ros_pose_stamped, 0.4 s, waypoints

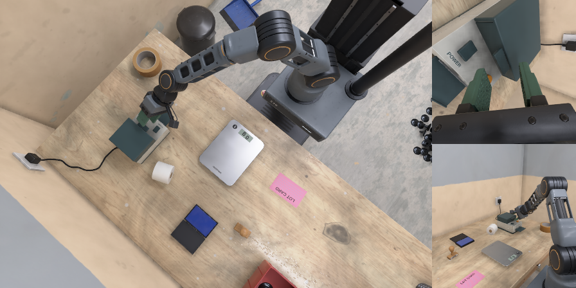R 570 -349 1014, 75 -14 -65, 64 -12 76, 42. Camera 605 3 1967, -13 -11 -99, -65 76 0
pose: {position: {x: 0.5701, y: -0.3489, z: 1.0143}, orientation: {x: 0.698, y: 0.583, z: 0.267, w: 0.320}}
gripper: {position: 0.0419}

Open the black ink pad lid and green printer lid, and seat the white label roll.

pose: {position: {x: 0.5809, y: -0.3495, z: 1.0064}, orientation: {x: 0.697, y: 0.583, z: 0.266, w: 0.322}}
